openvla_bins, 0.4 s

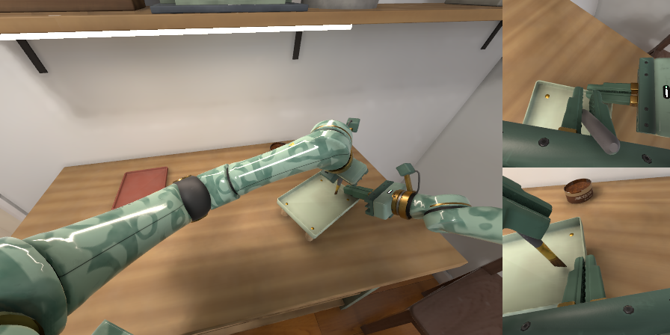R 293 66 563, -53 -14 84, 81 -39 44, 2. L 257 18 516, 54 28 79, 59 54 -60, 11. Base. Head 19 43. Camera 497, 0 -73 -68

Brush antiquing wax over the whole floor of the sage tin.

128 128 128 128 128 128 0 105 107 150 128 128 128 0 128 128 128 128 128
